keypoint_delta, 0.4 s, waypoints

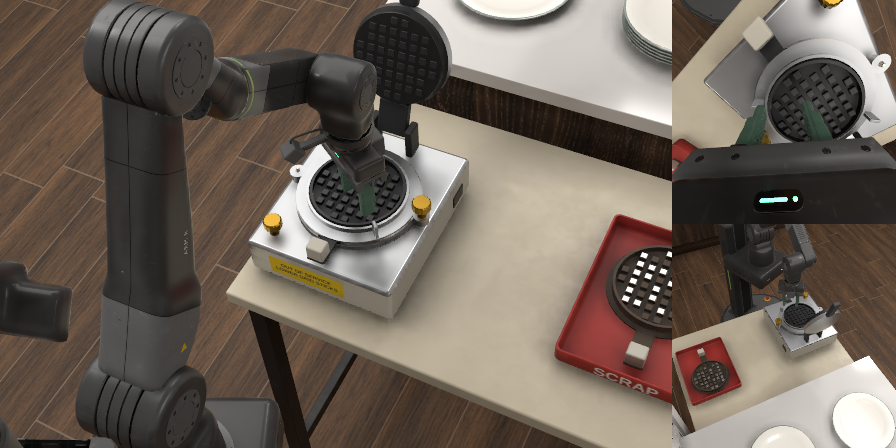R -74 1133 951, 1 100 0, -48 0 88, 46. Base. Camera 2047, -7 78 62, 100 9 0

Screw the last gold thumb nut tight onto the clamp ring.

R460503501529500538467500461 B500500500
